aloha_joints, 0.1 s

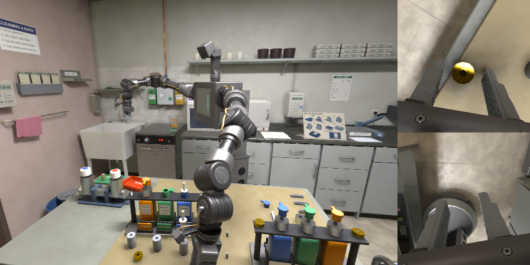R joints 114 44 -126 74 -77 22 132, 578 -469 253, 0 1 -100, -25 -97 -1, 38. L joints 75 64 -120 37 -39 34 -109, 475 755 36, 25 -5 -97, -19 -98 0, 48. Torso joints 834. Base. Camera 623 1160 553, -36 -90 -25, -93 37 0
[1.311, 1.108, -2.092, 0.644, -0.686, 0.595, -1.895, 0.44, 1.994, 0.768, -2.198, 1.293, -1.338, 0.382, 2.301, 0.34, 0.834, 0.000, 0.000, 0.000]

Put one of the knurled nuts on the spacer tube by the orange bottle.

[1.276, 1.096, -2.081, 0.624, -0.658, 0.603, -1.882, 0.44, 1.994, 0.770, -2.198, 1.294, -1.338, 0.382, 2.300, 0.34, 0.834, 0.000, 0.000, 0.000]
